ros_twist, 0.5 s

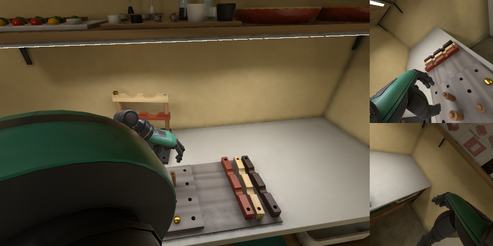R 464 -92 423, 0 0 -100, 100 0 0, 96, tips 15 -12 123, 21 106 124, 4 106 125, -13 107 122, -28 104 102. L 265 486 159, 6 2 -100, -94 35 -5, 49, tips 15 -15 125, 24 -79 126, 6 -79 126, -10 -40 66, -22 -39 60. Base. Head 56 33. Camera 58 74 616, 47 69 -55, 82 -57 -1

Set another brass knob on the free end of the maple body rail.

right_twist: {linear: {x: 0.000, y: 0.000, z: 0.000}, angular: {x: 0.00, y: 0.00, z: 0.00}}
right_gripper: {position: 0.096}
right_thumb: {thumb_x: 0.000, thumb_y: 0.000, thumb_z: 0.000}
right_index: {index_x: 0.000, index_y: 0.000, index_z: 0.000}
right_middle: {middle_x: 0.000, middle_y: 0.000, middle_z: 0.000}
right_ring: {ring_x: 0.000, ring_y: 0.000, ring_z: 0.000}
right_little: {little_x: 0.000, little_y: 0.000, little_z: 0.000}
left_twist: {linear: {x: -0.065, y: -0.150, z: -0.099}, angular: {x: 0.00, y: 0.06, z: -0.70}}
left_gripper: {position: 0.050}
left_thumb: {thumb_x: 0.000, thumb_y: 0.000, thumb_z: 0.000}
left_index: {index_x: 0.000, index_y: 0.000, index_z: 0.000}
left_middle: {middle_x: 0.000, middle_y: 0.000, middle_z: 0.000}
left_ring: {ring_x: 0.000, ring_y: 0.000, ring_z: 0.000}
left_little: {little_x: 0.000, little_y: 0.000, little_z: 0.000}
cmd_vel: {linear: {x: 0.000, y: 0.000}, angular: {z: 0.000}}
head: {pan: 0.00, tilt: 0.00}
